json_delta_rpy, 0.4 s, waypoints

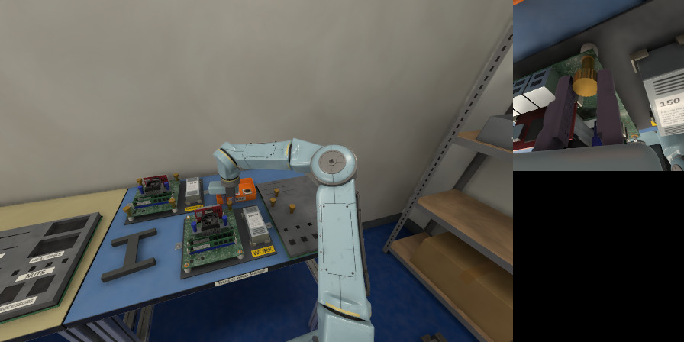R 574 99 48, 0 0 -100, -21 -98 0, 22. Camera 26 159 527, 82 -23 -53, -28 -96 0

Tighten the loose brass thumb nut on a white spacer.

{"arm": {"position": {"x": -7.6, "y": 5.3, "z": -0.1}, "rotation": {"roll": -0.1, "pitch": -0.1, "yaw": -47.7}, "grip": 0.22}}
